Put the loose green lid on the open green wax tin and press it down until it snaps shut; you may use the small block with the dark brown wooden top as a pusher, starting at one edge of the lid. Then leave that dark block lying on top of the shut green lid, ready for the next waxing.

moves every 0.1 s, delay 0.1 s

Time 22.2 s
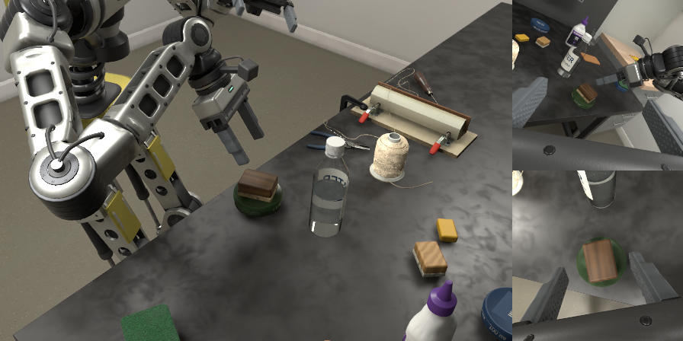C539 R496632428547587484468500405071e435609380 L504601499514517402410462480110e459636597

hold
hold
hold
hold
hold
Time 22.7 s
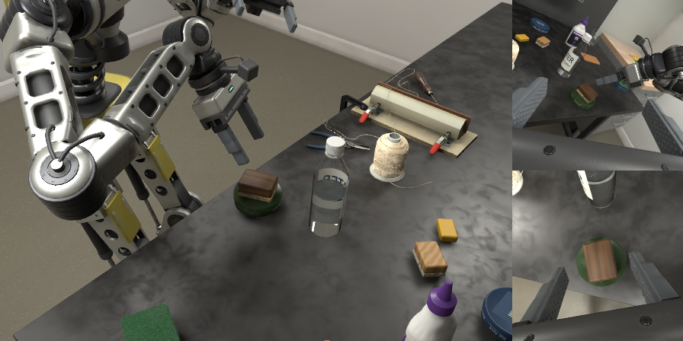C539 R496632428547587484468500405071e435609380 L504601499514517402410462480110e459636597

done
